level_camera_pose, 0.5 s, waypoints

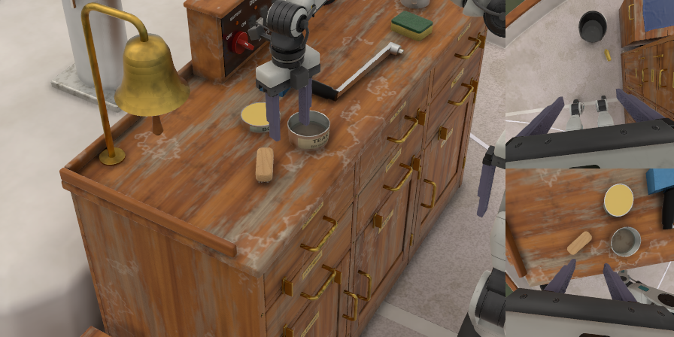R 33 1093 1377, 1 100 1, 79 -1 61, 68. L 417 1033 1018, 0 100 0, -84 0 54, 128. Camera 1226, -3 66 75, 100 4 0
R508773594501600501579499561068 L604758505500600500416500554128

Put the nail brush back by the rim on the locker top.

R494789596500600500600500503068
